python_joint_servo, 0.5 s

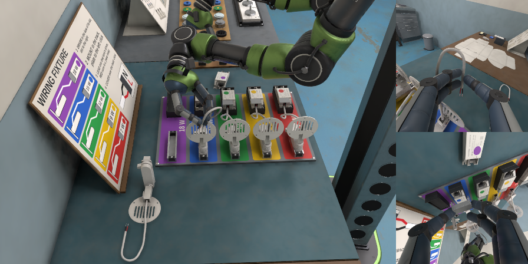R joints 6 -2 101 -146 69 9, 485 -124 138, -14 63 -76, -98 3 20, 22, tips 0 -20 145, 12 24 147, -12 15 145. L joints -23 12 75 105 107 27, 437 252 191, -54 74 -40, 78 62 10, 2, tips 0 11 146, 12 -8 148, -12 -8 147. Torso joints 743. Base. Camera 339 898 764, 12 -72 -69, -99 -14 -3
right.servo_j([0.113, -0.040, 1.763, -2.551, 1.207, 0.160])
right.gripper.move(0.022)
right.move_thumb(0.000, -0.020, 0.145)
right.move_index(0.012, 0.024, 0.147)
right.move_middle(-0.012, 0.015, 0.145)
left.servo_j([-0.400, 0.214, 1.311, 1.839, 1.863, 0.471])
left.gripper.move(0.002)
left.move_thumb(0.000, 0.011, 0.146)
left.move_index(0.012, -0.008, 0.148)
left.move_middle(-0.012, -0.008, 0.147)
torso.move(0.743)
base.move(0.000, 0.000, 0.000)

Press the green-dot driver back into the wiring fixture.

right.gripper.move(0.007)
right.move_thumb(0.000, -0.013, 0.143)
right.move_index(0.012, 0.012, 0.144)
left.gripper.move(0.000)
left.move_thumb(0.000, 0.001, 0.142)
left.move_index(0.012, 0.001, 0.144)
left.move_middle(-0.012, 0.001, 0.143)
